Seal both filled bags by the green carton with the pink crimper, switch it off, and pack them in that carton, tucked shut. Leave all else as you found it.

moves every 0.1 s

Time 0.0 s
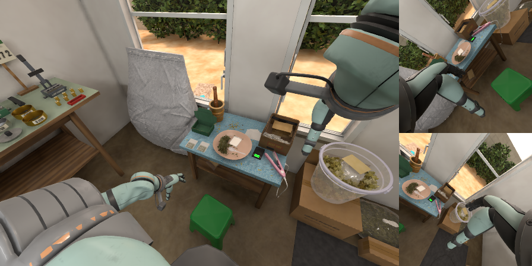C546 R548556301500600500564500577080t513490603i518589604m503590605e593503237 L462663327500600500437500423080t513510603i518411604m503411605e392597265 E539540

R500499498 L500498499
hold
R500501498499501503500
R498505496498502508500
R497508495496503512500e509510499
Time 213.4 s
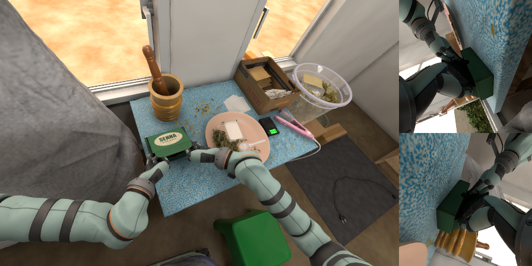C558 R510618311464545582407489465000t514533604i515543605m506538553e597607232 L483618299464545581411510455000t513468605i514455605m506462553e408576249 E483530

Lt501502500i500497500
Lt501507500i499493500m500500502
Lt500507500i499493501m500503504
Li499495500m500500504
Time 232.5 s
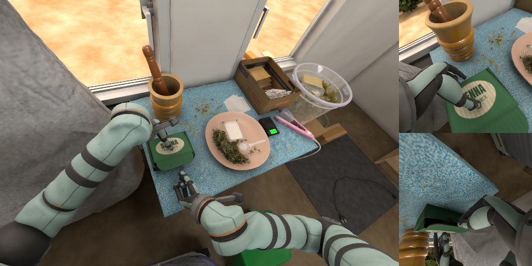C558 R505617284465518592458585468000t512533605i514542605m505537562e597604244 L493618313550585486534465412040t512497605i513425605m505464563e434597243 E483530

hold
hold
hold
Ri501500500m500500499
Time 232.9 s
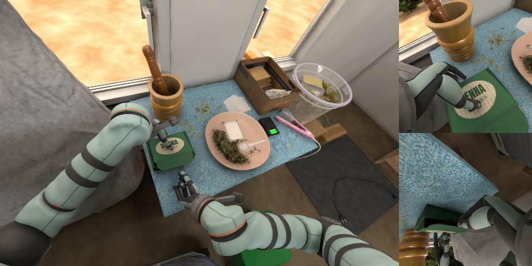C558 R505616284465518592458585468000t512533605i514542605m505537562e597604244 L493618313550585486534465412040t512497604i513425605m505464563e434597243 E483530

hold
hold
hold
hold
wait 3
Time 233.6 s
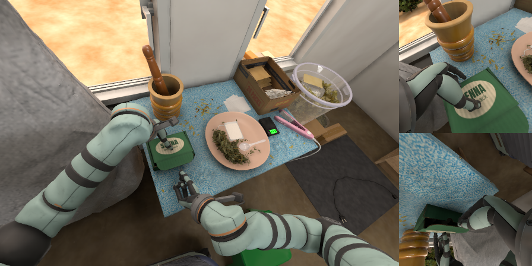C558 R505617284465518592458585468000t512533605i515542605m505537561e597604244 L493618313550585486534465412040t512497604i513425605m505464563e434597243 E483530

hold
hold
hold
hold
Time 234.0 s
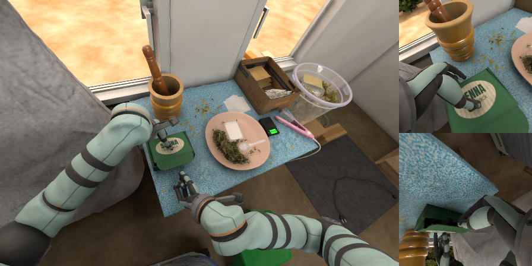C558 R505617284465518592458585468000t512533605i515542605m505537561e597604244 L493618313550585486534465412040t513497604i513425605m505464563e434597243 E483530

hold
hold
Ri500499499m500500499
hold
Ri500500499
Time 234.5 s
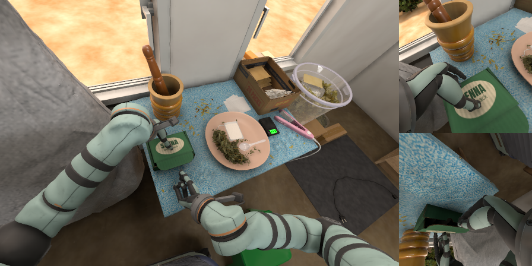C558 R505617284465518592458585468000t512533605i515542605m505537561e597604244 L493618313550585486534465412040t513497604i513425605m505464563e434597243 E483530

Rt500502499i499502500
Rm500500501 Lt500500501
Ri500502500
Rt500504499i500501500
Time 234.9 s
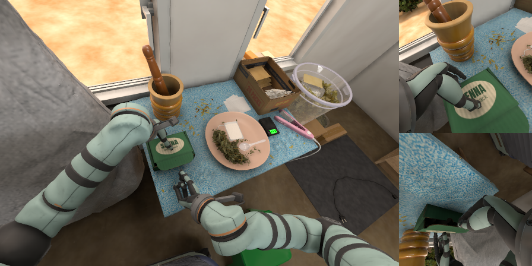C558 R505617284465518592458585468000t512533605i514542605m505537561e597604244 L493618313550585486534465412040t513497604i513425605m505464563e434597243 E483530

hold
hold
hold
hold
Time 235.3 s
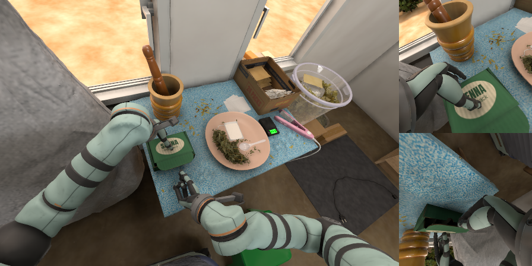C558 R505617284465518592458585468000t512533605i515542605m505537561e597604244 L493618313550585485534465412040t513497605i513425605m505464563e434597243 E483530

hold
Lt500500499
hold
Lt501499499
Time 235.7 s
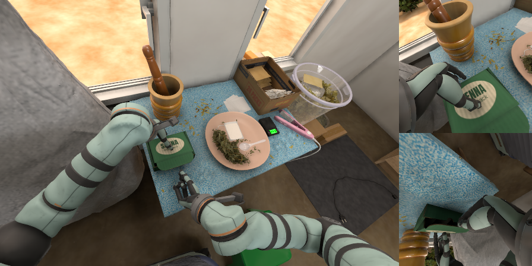C558 R505617284465518592458585468000t512533605i515542605m505537561e597604244 L493618313550585485534465412040t513497604i513425605m505464563e434597243 E483530

Lt500499500
Lt500500501
Rt500503499
hold
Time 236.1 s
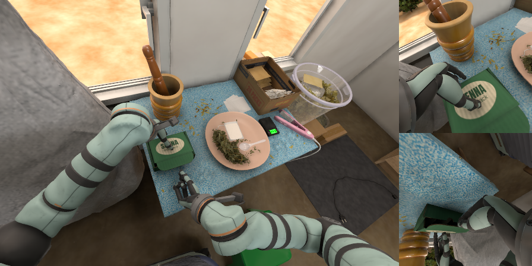C558 R505616284465518592458585468000t512533605i515542605m505537561e597604244 L493618313550585486534465412040t513497605i513425605m505464563e434597243 E483530

hold
Lt500500499
hold
hold
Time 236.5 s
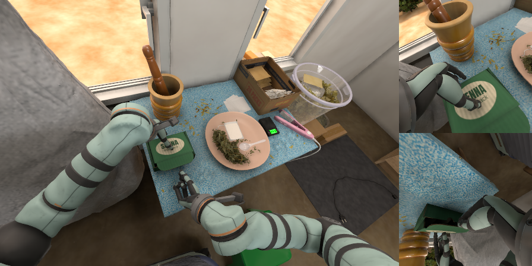C558 R505617284465518592458585468000t512533605i515542605m505537561e597604244 L493618313550585485534465412040t513497605i513425605m505464563e434597243 E483530

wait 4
Rm500500499
Rt501504498i501500499
hold
Rm500500499
hold
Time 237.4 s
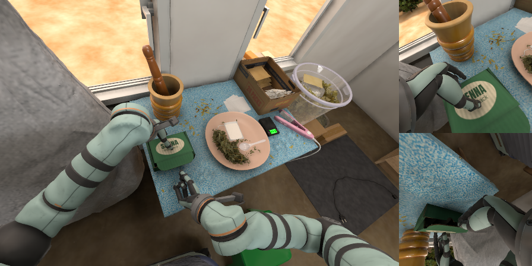C558 R505617284465518592458585468000t512533604i516542605m505537560e597604244 L493618313550585486534465412040t513497604i513425605m505464563e434597243 E483530

Rm500500499
Rm500500499
hold
Rm500500499
hold
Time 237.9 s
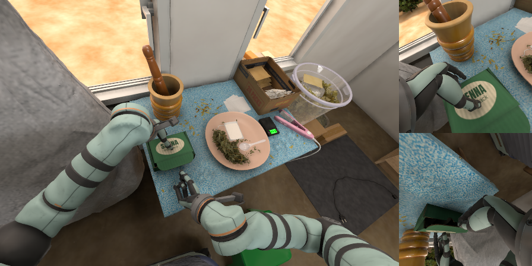C558 R505617284465518592458585468000t512533604i516542605m505537559e597604244 L493618313550585486534465412040t513497604i513425605m505464563e434597243 E483530

Rt500504499
hold
hold
hold
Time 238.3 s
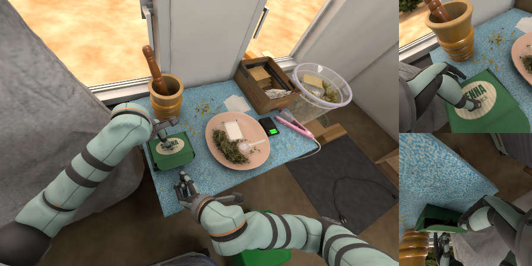C558 R505617284465518592458585468000t512533604i516542605m505537559e597604244 L493618313550585486534465412040t513497604i513425605m505464563e434597243 E483530

hold
hold
hold
Ri500501500
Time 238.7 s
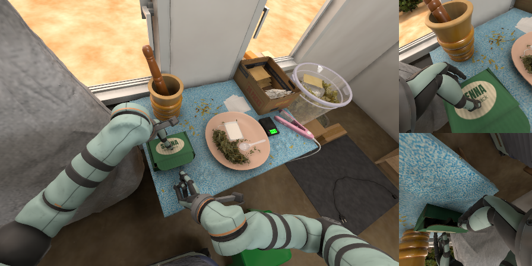C558 R505617284465518592458585468000t512533604i516542605m505537559e597604244 L493618313550585486534465412040t513497604i513425605m505464563e434597243 E483530

Rm500500501
Rt500503499
Lt500500501
hold
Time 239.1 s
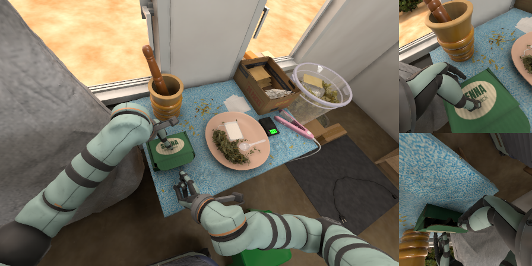C558 R505617284465518592458585468000t512533604i516542605m505537559e597604244 L493618313550585485534465412040t513497604i513425605m505464563e434597243 E483530

hold
hold
hold
hold
